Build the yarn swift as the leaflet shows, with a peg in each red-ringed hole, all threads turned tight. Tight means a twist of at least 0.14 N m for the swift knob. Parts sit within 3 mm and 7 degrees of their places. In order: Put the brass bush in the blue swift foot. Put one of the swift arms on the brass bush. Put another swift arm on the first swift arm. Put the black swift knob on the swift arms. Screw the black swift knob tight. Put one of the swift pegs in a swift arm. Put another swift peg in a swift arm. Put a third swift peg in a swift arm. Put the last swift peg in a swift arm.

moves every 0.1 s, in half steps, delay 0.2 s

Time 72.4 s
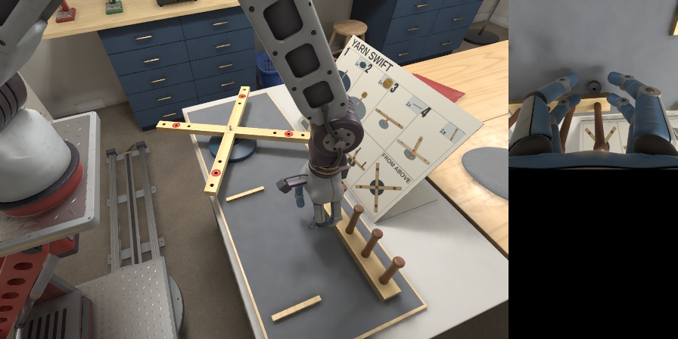C549 R528631330500600500470500596042t519471646i518529647m482529646r482471646e476490332

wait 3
R506522502
R508546505
R508558505
R502548500
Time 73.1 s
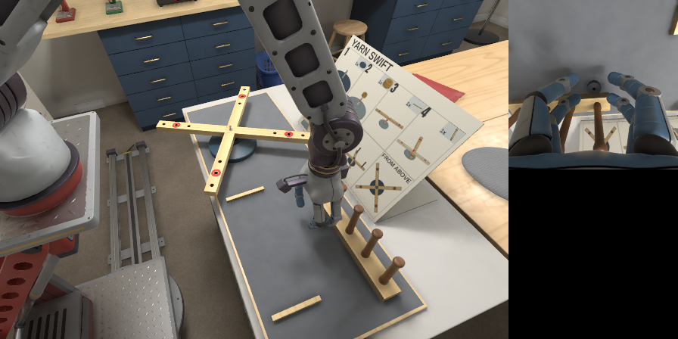C549 R528632331500600500471500596042t519471646i518529647m482529646r482471646e476491332

R502528500
R500512500
hold
hold
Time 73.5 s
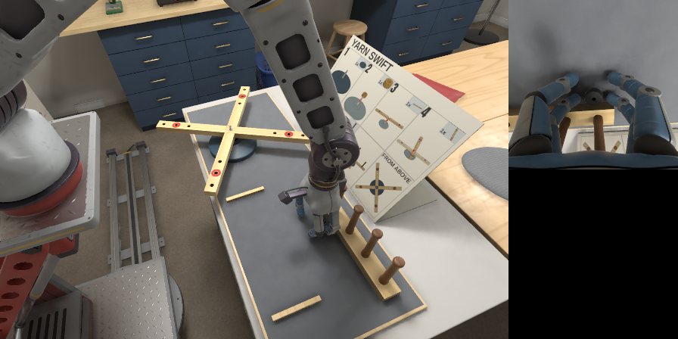C549 R529642331500600500471500596042t519471646i518529647m482529646r482471646e481498332

hold
Rt500503500i500496499m500497500r500503500
R500502500t500506500i500492499m500494500r500506500
Rt500509500i500493500m500491500r500510500
Rt500504500m500496500r500504500
Rt500504500i500496500m500496500r500504500
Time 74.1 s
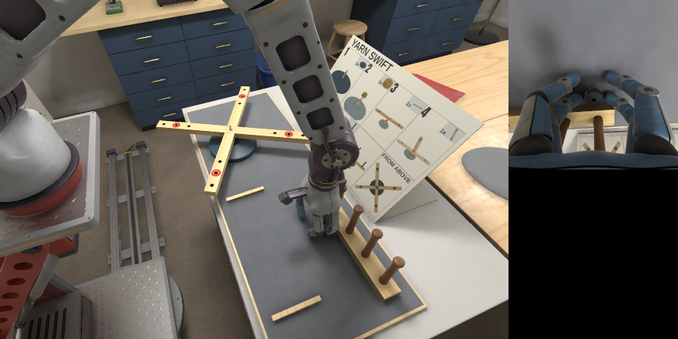C549 R529642331500600500471500596033t519475646i518525646m482526646r482475646e481498332

Ri500496499m500496499r500505499
Rt500511496i500483494m500482494r500518494
R500498500t500520491i500471486m500469486r500531485
R500488500t500520490i500471484m500465483r500535482
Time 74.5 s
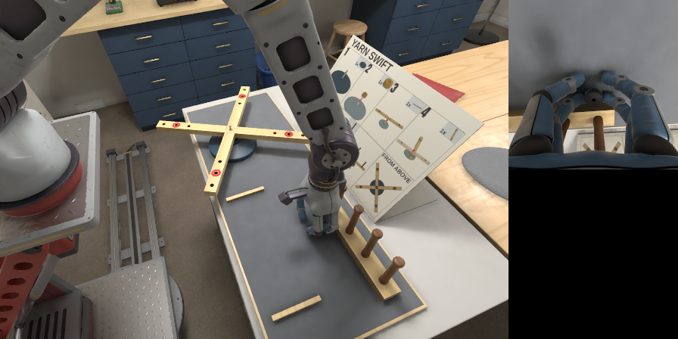C549 R529642331500600500471500596023t519481646i518519646m482523646r482478647e481498332

R498474502t500509496i500487493m500470486r500530486
R491460509500494500500t500489505i500515507m500497501r500502501
R482452521500488500500t500488505i500516507
R467454541500480500500t500490504i500515506m500496501r500503501
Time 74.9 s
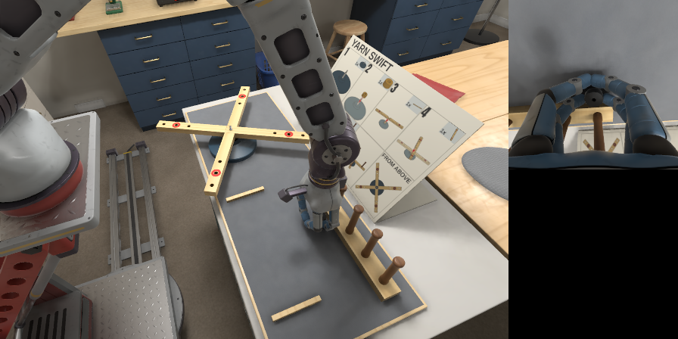C549 R529639331500600500471500596000t519492642i518503639m482521646r482480646e480496333

R451462560500472500500m500494500
R440470577500466500500t500500501i500502501m500494499r500505500
R433476585500464500500m500493499r500506499
R431480589500462500500m500493497r500507498
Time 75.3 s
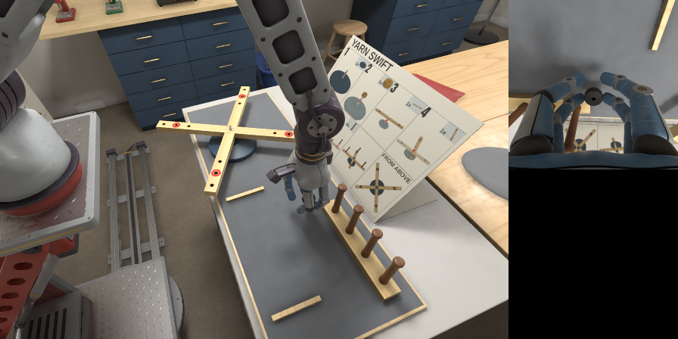C549 R521631341500600500456500590022t519481646i518519646m482522648r482478648e474487337

R429480587500462500500r500508497
R429480587500462502500m500492497r500509497
R429480587500462502500
R431480589502462500500m500491497r500509497
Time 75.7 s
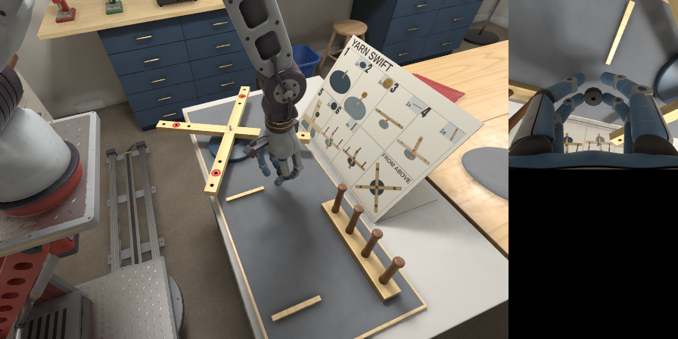C549 R508626358501600500434501575021t519482647i518519646m482521647r482478648e466480349

R429480589502462500500m500490497r500510497
R429480587500462502500
R431482587500462502500r500511496
R435482583502464500500m500489496
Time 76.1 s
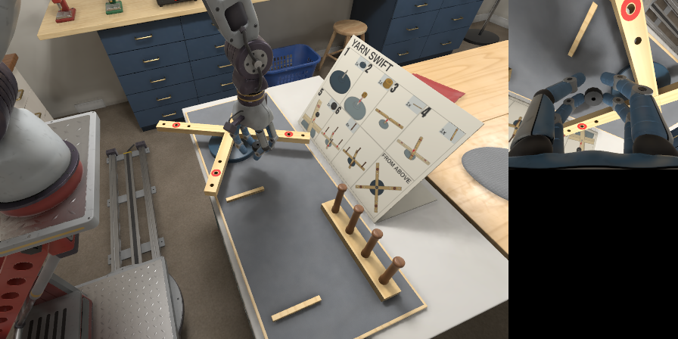C549 R493622376501600500416501555021t519482647i518519646m482521647r482479648e457474360

R438486577502468500500r500512496
R449496564500474500500m500488496
R460508551500480502500r500512496
R476510528m500487496r500513496
